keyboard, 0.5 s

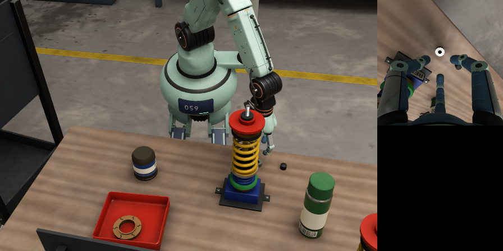R 200 1002 1049, 0 100 1, 100 0 -5, 47, tips 0 -31 147, 27 16 147, -27 16 147. Base. Camera 1097, -3 65 76, 100 4 0

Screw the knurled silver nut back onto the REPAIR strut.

> d1 f45 w1 x1
